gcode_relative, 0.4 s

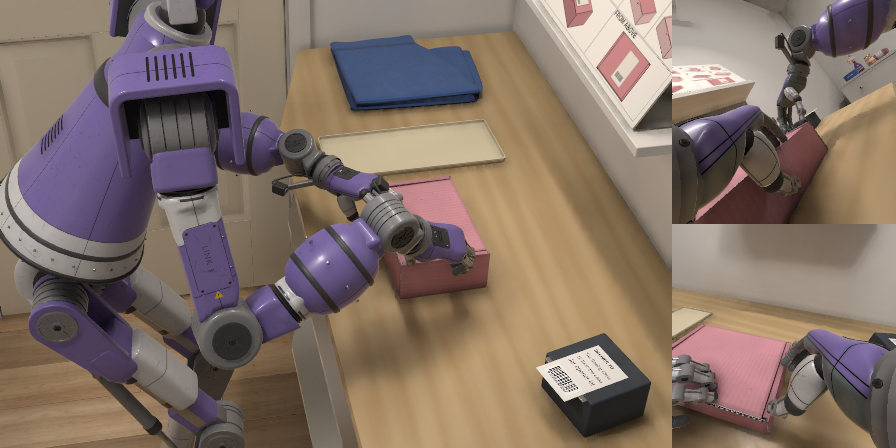R 463 -122 840, -2 47 -88, 100 -1 -3, 57, tips 15 12 125, 21 84 126, 4 83 125, -12 83 122. L 400 -6 811, 43 -55 -71, -44 56 -70, 56, tips 15 -11 124, 21 -82 126, 5 -83 125, -13 -82 122. Base. Camera 56 -1505 2023, 14 78 -61, 99 -17 0

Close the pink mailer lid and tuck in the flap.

T1 G91 G1 X1.0 Y-9.7 Z23.5 A-0.9 B-0.8 C1.4 S36.4
T1 M100 (thumb) 2.1 18.3 -3.2
T1 M100 (index) 0.7 -10.8 -1.2
T1 M100 (middle) 0.0 -5.4 -1.0
T1 M100 (ring) 0.0 -3.8 0.0
T2 G91 G1 X-1.8 Y11.6 Z32.5 A0.2 B0.5 C1.0 S54.7
T2 M100 (middle) -0.9 -0.6 0.1
